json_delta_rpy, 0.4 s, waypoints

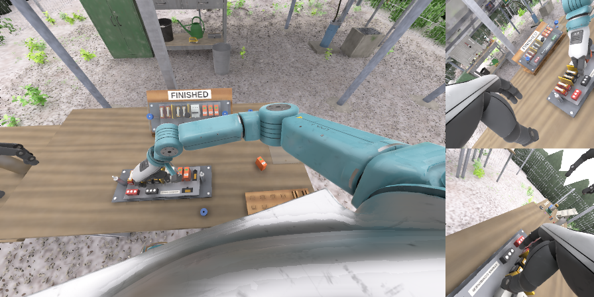R 357 146 87, -1 0 -100, 8 100 0, 44, tips 15 7 124, 15 88 125, 7 44 68. L 388 401 263, 1 -1 -100, -87 50 -1, 66, tips 15 -6 124, 21 -88 125, 4 -87 125. Base. Head -18 57. Camera 110 -21 589, 52 -17 -84, -31 -95 0

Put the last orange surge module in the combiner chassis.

{"right": {"position": {"x": -5.6, "y": -119.0, "z": 13.7}, "rotation": {"roll": 0.0, "pitch": 0.3, "yaw": 30.6}, "grip": 0.47, "thumb": {"thumb_x": 0.4, "thumb_y": -1.7, "thumb_z": 0.1}, "index": {"index_x": 0.1, "index_y": 0.0, "index_z": 0.0}, "middle": {"middle_x": 0.0, "middle_y": -0.9, "middle_z": 5.7}}, "left": {"position": {"x": 0.1, "y": -0.3, "z": -0.2}, "rotation": {"roll": 0.1, "pitch": 0.0, "yaw": 0.0}, "thumb": {"thumb_x": -0.1, "thumb_y": -0.1, "thumb_z": 0.0}, "index": {"index_x": 0.0, "index_y": -0.1, "index_z": 0.0}, "middle": {"middle_x": 0.0, "middle_y": -0.1, "middle_z": 0.0}}, "base": {"forward": 0.1, "left": 0.2, "turn_left": 0.0}}
